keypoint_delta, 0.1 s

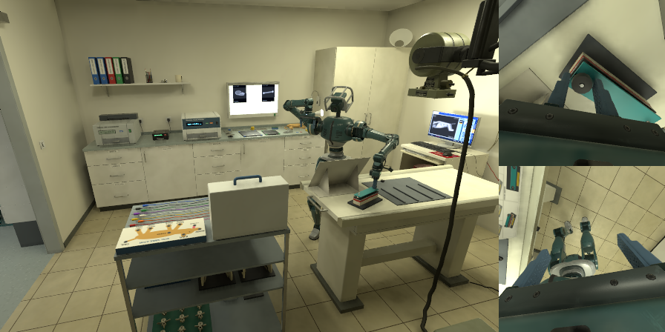R 497 447 2244, 0 100 0, -77 0 64, 110. L 883 773 1701, 0 100 0, -53 0 -85, 38. Base. Camera 876, 0 34 94, 100 1 0

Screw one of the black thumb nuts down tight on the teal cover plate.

R500500500 L500501500526500501474500499 B500500500
